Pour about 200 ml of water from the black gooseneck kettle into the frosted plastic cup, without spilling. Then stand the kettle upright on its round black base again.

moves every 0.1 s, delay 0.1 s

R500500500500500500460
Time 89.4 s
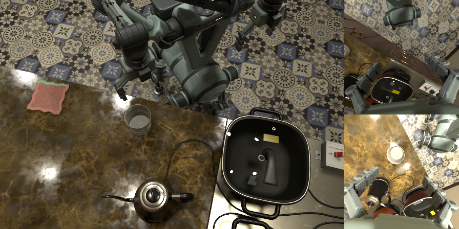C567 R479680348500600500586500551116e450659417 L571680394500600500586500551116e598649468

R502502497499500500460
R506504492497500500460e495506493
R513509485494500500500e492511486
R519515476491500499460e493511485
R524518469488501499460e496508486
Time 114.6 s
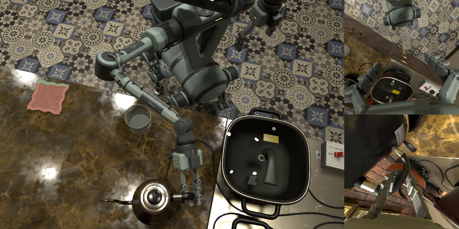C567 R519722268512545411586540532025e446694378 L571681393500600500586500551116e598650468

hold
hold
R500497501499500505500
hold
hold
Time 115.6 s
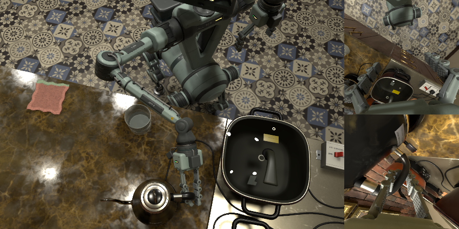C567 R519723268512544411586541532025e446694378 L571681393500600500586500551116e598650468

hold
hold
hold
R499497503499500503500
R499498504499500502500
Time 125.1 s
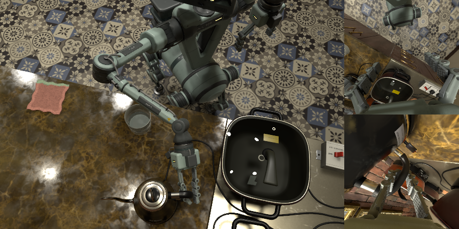C567 R518728270514543411588535531025e443699378 L571681393500600500586500551116e598650468

hold
hold
hold
hold
hold
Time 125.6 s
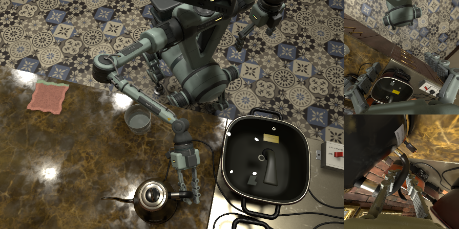C567 R518728270514543411588535531025e443699378 L571681393500600500586500551116e598650468

hold
hold
hold
hold
hold
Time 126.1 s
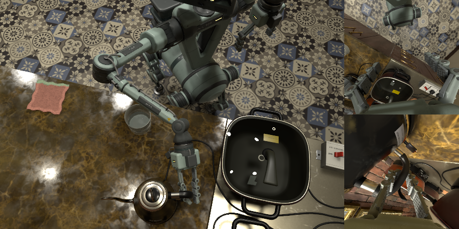C567 R518728270514543411588535531025e443699378 L571681393500600500586500551116e598650468

hold
hold
hold
hold
hold
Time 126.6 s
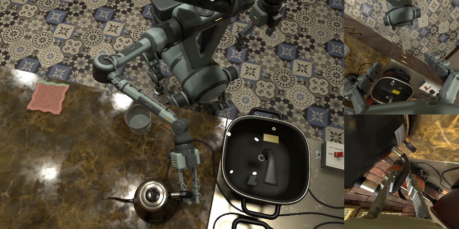C567 R518728270514543411588535531025e443699378 L571681393500600500586500551116e598650468

hold
hold
R500499501500500499525
hold
hold
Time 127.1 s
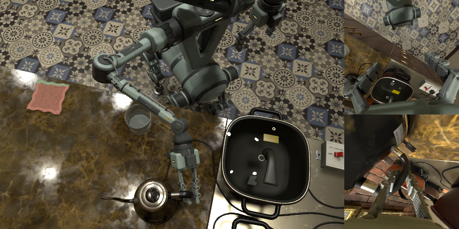C567 R518728270516543411589533531024e442699378 L571680393500600500586500551116e598650468

hold
hold
hold
hold
hold
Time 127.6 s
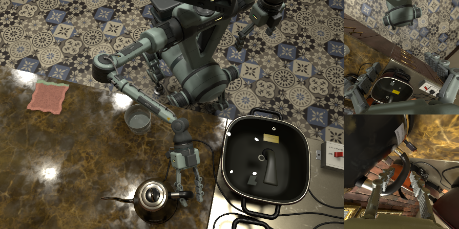C567 R518727270515543411589534531051e442699378 L571681393500600500586500551116e598650468

hold
R499499503
R499497508
R497493516
R496489523
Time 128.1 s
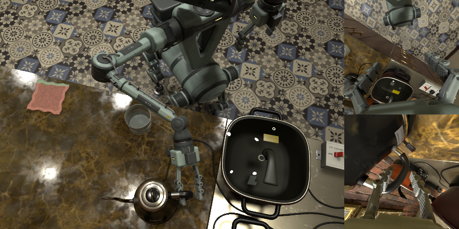C567 R517727273515543411588534531052e441699379 L571680393500600500586500551116e598650468

R495485528
R495481532
R495477532
R495473529
R496472524
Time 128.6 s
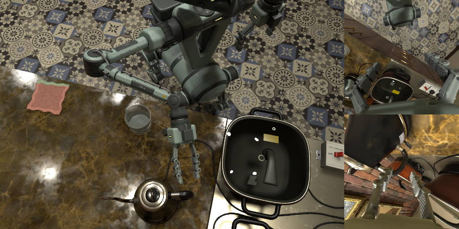C567 R515716289515543411588534531052e433701385 L571680394500600500586500551116e598650468

R497473519
R498479512
R499486507
R499493503
hold
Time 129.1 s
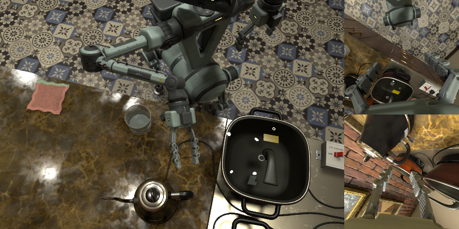C567 R513705297515543411589534531052e431700389 L571680394500600500586500551116e598650468

hold
hold
hold
hold
R500501499
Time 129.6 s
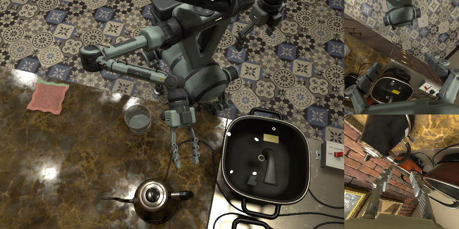C567 R513705297515543411589534531052e431699389 L571680394500600500586500551116e598650468

hold
R500501499
hold
hold
hold
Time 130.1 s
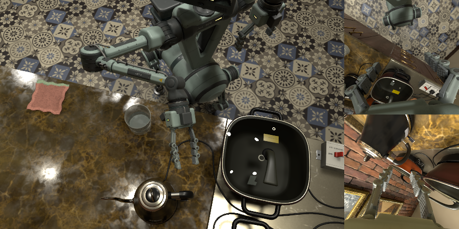C567 R513705297515543411589534531052e431699389 L571680394500600500586500551116e598650468

hold
hold
hold
hold
hold
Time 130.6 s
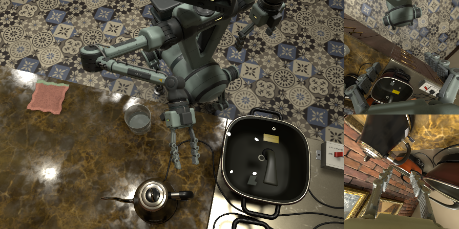C567 R513705297515543411589534531052e431699389 L571680394500600500586500551116e598650468

hold
hold
hold
hold
hold
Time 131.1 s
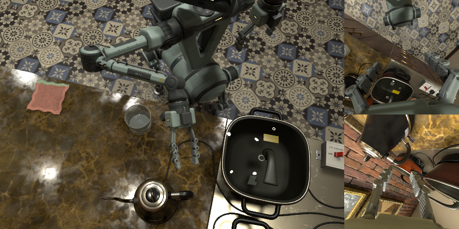C567 R513705297515543411589534531052e431699389 L571680394500600500586500551116e598650468

hold
hold
hold
hold
hold
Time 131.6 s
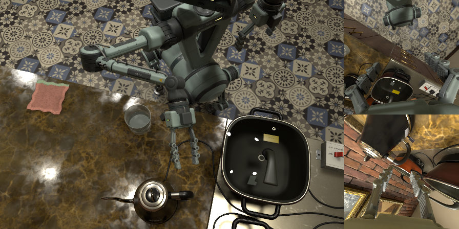C567 R513705297515543411589534531052e431699389 L571680394500600500586500551116e598650468

hold
hold
hold
hold
hold
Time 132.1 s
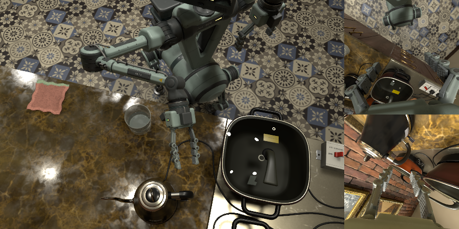C567 R513705297515543411589534531052e431699389 L571680394500600500586500551116e598650468

hold
hold
hold
hold
hold
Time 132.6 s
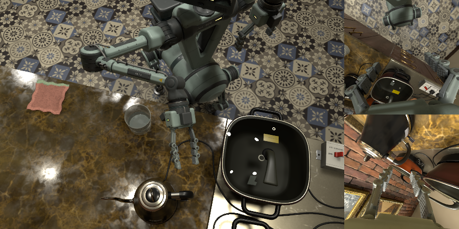C567 R513705297515543411589534531052e431699389 L571680394500600500586500551116e598650468

done
